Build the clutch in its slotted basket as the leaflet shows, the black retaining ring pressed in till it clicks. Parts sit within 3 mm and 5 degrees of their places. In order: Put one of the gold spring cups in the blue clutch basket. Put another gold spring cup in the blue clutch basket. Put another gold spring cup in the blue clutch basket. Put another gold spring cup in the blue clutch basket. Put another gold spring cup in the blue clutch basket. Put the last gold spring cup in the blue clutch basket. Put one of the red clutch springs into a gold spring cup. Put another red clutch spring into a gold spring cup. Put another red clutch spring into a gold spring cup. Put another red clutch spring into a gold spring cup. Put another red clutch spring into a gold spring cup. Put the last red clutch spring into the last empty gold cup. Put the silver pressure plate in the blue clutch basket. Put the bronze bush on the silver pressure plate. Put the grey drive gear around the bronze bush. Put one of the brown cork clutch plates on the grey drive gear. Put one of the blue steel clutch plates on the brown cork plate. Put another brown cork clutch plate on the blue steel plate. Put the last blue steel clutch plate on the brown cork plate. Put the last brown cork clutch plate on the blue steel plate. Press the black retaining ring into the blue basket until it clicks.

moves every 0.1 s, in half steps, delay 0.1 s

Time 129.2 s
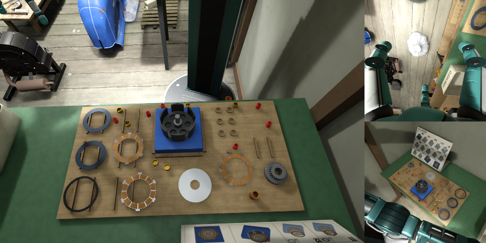C562 R385589397500600500467500406148t500416653i573542653m427542653e440524404

hold
R500494500e500494500
R500482500e500482500
R500470500e500470500
R500468500e500468500
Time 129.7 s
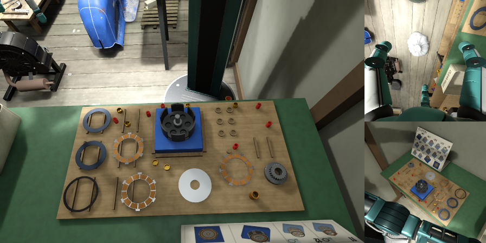C562 R385587397500600500467500406148t500416653i573542653m427542653e440522404

R500478500e500478500
Re502490499
hold
hold
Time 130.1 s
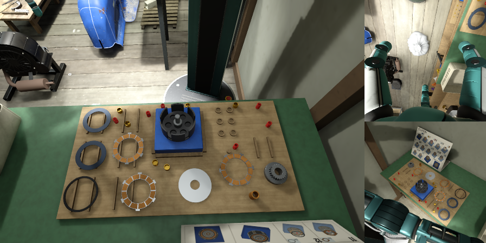C562 R385583397500600500467500406148t500416653i573542653m427542653e440517404

R501502498500498500500
R500512485496486501500t500506500i495497500m505497500
R497522470490472503500t500512500i490494500m510494500
R503532455488464502500i490494500m510494500
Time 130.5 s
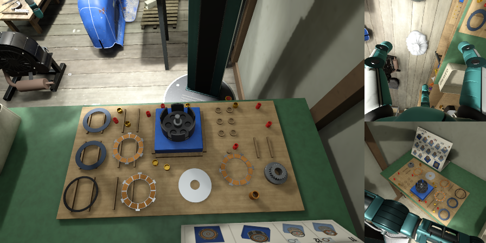C562 R384585395500600498473498404145t500419653i570540653m430540653e441519403

R510534445490462501500t500509500i491495500m509495500
R521538439492462502500t500506500i491495500m509495500
R527538439494462502500t500505500i491495500m509495500
R534538439494462500500t500505500i491495500m509495500
